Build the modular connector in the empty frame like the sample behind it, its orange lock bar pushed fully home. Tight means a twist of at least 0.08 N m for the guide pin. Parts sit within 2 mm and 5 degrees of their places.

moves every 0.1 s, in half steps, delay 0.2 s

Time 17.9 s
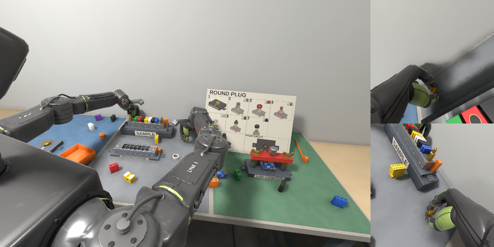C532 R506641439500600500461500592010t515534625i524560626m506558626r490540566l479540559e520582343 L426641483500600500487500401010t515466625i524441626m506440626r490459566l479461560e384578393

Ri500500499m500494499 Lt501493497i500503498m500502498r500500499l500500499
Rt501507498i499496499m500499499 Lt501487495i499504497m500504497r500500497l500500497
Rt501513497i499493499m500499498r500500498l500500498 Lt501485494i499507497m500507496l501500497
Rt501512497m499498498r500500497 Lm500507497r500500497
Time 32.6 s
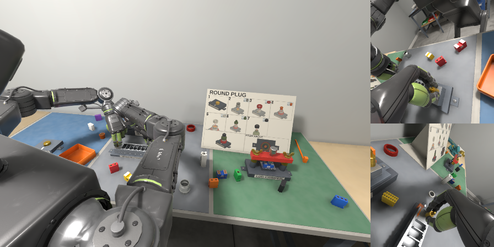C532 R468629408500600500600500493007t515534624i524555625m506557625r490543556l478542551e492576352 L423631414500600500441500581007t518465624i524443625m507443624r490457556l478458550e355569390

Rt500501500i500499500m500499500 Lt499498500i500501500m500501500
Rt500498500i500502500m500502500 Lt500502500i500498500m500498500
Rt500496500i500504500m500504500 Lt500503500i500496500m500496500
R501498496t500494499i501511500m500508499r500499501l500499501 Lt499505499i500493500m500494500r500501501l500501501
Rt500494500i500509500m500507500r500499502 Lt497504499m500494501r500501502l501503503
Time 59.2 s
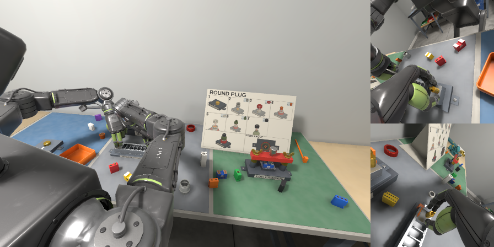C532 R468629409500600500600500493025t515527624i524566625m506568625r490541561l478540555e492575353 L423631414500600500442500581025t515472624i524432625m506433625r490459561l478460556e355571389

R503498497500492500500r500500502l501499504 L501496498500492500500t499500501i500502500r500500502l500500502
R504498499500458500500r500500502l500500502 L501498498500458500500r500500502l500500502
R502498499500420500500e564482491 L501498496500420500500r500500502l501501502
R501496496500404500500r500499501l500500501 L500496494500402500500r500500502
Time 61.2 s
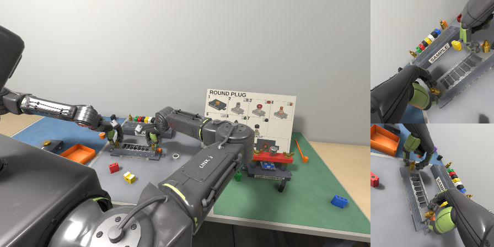C532 R469629409500600500428500569023t515527624i524566625m506566625r490540566l479539560e534570335 L423630414500600500494500400023t515472625i523434625m506434625r490459566l479461560e344564385

R499496496500420500500e458574521 L499498498498422501500
R501498496500412500500 L499496498500412500500
R501502496500406500500 L501500498500406500500e580502523
R501498498500406500500 L501500498498408501500e582474516
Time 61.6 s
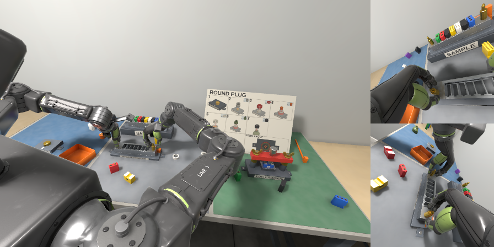C532 R468629409500600500403500523023t515527624i524566625m506566625r490540566l479539560e525582340 L423630414500600500545500411023t515472625i523434625m506434625r490459566l479461560e359565391

R499496496500438500500 L499496498500438500500
R498496494502476499500 Le520488502
L498498494500496500500
hold
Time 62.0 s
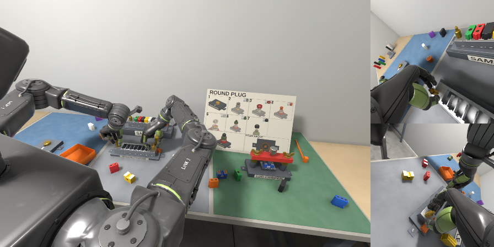C532 R468629409499600500403499478023t515527624i524566625m506566625r490540566l479539560e512580347 L423630414500600501580500440023t515472625i523434625m506434625r490459566l479461560e370561393

R503498497500500500500
hold
L502498499
L502498499
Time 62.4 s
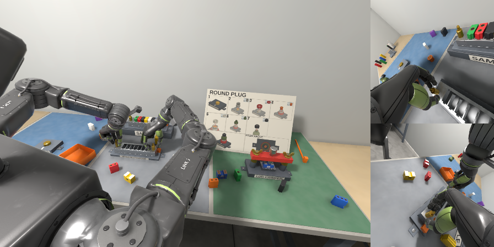C532 R468629409499600500403499478023t515527624i524566625m506566625r490540566l479539560e512580347 L423631414500600500580500440023t515472625i523434625m506434625r490459566l479461560e370561393

hold
hold
R501498498t500504500i500496500m500497500 Lt500494500i500504500m500505500
hold
Rt500504500i500496500m500496500 Lt500494500i500504500m500505500
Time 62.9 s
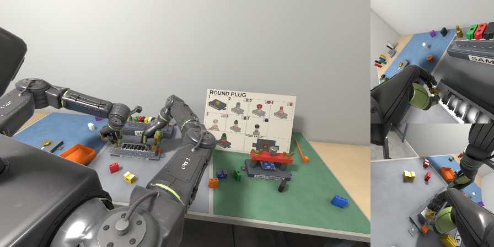C532 R468629409500600500403500478022t515528624i524565625m506566625r490540566l479539560e512580347 L423631414500600500580500440021t515471625i523435625m506435625r490459566l479461560e370561393

Rt500503500i500496500m500496500 Lt500499500i500504500m500505500
Rt500503500i500496500 Li500504500m500505500
Rt500503500i500496500m500496500 Li500504500m500505500
Rt500504500i500501500m500496500 Li500505500m500500499
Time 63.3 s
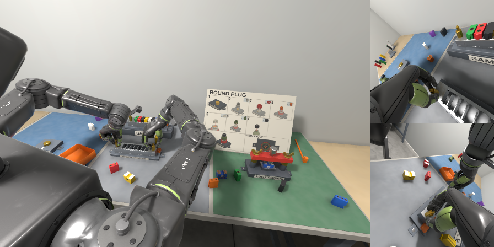C532 R468629409500600500403499478012t515533624i524560625m506560625r490540566l479539560e512580347 L423631414500600500580500440012t515468625i524441625m506441626r490459566l479461560e370561393

Rt500499500i500501500m500496501 Li500505500m500499499
Rm500496500 Li500505500
Rt500505498i499496499m500499499r500500499 Li500505500
Rt501510497i499494498m500497497r500500497l500500497 Lt501493498i500501499m500502499
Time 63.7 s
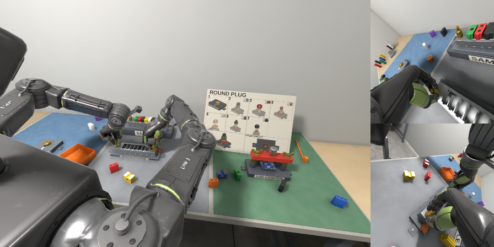C532 R468629409499600500403499478012t515533624i524560625m506558626r490540566l479539560e512580347 L423631414500600500580500440011t515469625i524445626m506441625r490459566l479461560e370561393

Rt501507498i499496499m500499498l501500497 Lt501490497i499502498m500503499r500500498l500500498
Rt501507498i499496499m500497498r500500497 Lr500500497l501500497
R501498496500508500500t501508498i499495499r500500497l501501497 L499498498500508500500t501491498i499503499m500503499
R501498498500522500500t501509498m500496499 L499498498500522500500t501490498i499504499m500504499r500500497l501499497
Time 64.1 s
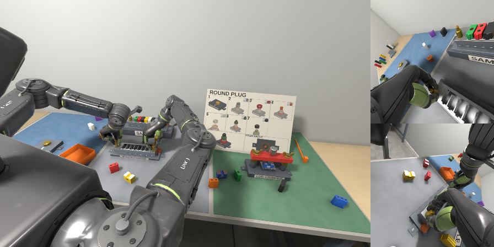C532 R468629409500600500402500479009t515534624i523559625m506558624r490540563l479539557e512580347 L423631414500600500579500439008t515466624i524446625m506441625r490459563l479461558e370561393

R501498498501552498500r500500497l500500498 L499496498500552500500t501489497r500500497
R501498498501580498500r500500497l500500498 L499498498501580502500t501487496i499505498m500505498l500500498e446486487
R501498498500590500500i499494498m499496498l500500498 L499498498502590501500t500486495m500505497r500500497l500500498
R501498498501588502500t502510497i499493498m499495498r500501497l500501498 L499498498502588499500t499485495i499506498l500500498e428490476
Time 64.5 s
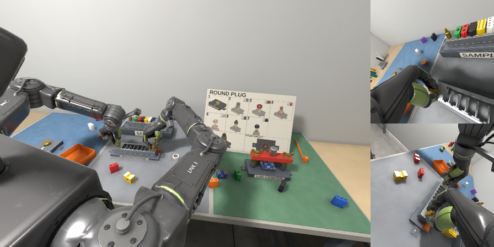C532 R469629409501600500401501514009t515535624i524559626m507558625r490540560l479540554e523582341 L423631414500600500553500415007t516466625i524446625m506442625r490459561l479460555e363559391

R499498498501584502500t502512496i499493497m499494497l500501498 L499496498500584500500m500505498r500499497l500499498
R499498498501580502500i498492497 L499496498500580500500l500499498
R500498500500578500500t503512496m500496498r499501499l500501499 L500496500502578499500r500499498e431500467
R500496500500578500500e501488502 L500496500502578499500
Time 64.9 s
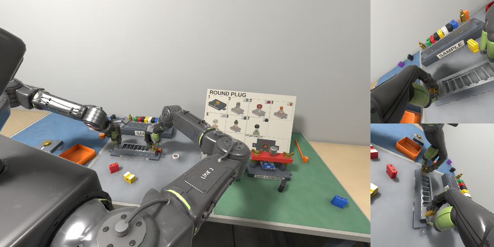C532 R469629408500600500429500570007t514536624i524558625m506556624r491541557l479541552e534578334 L423631414500600499492499400006t516466624i524447625m506442625r490459558l478460552e347558386

R500496500500580500500t503513496r499501499 L500496500502578499500i498505498m499506497r500499499l500499499
R501496502501576502500 L500498500500574500500
R501496502502568499500 L500498500500568500500e480484483
R501496502500564500500 L500498500500564500500
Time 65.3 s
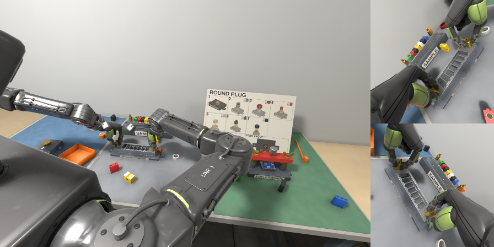C532 R468629408499600500485500599007t514535624i524558625m506556624r490542556l478541551e533577335 L423631414499600499434499425006t516466624i524447625m506442624r490458556l478458551e336558379

R501496502500562500500 L500498500502562499500
R501496502500560500500 L501496502502558499500e498504499
R501496502500558500500t505514495i499494498m500498499r500501500 L501496502500556500500t498486496r499499499e497528503
R501496502500558500500 L501496504499558498500e497546505
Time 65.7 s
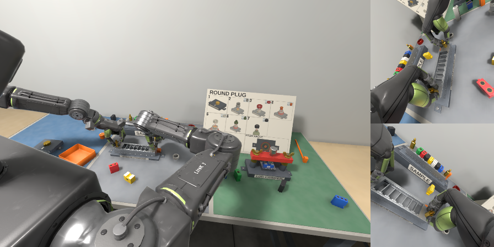C532 R468629408499600500530500596007t513535624i524557625m506556624r490542556l478541551e526578340 L423631414499600500408499461006t516466624i524446625m506442624r490458556l478458551e335556378

R501496502499564498500e446500529 L501496504501564498500e506558513
R501496502499574498500 L501496504502572499500e518558517
R503496503498582501500 L501496504500580500500
R502498501498590501500e418486532 L503496503500590500500t497487495
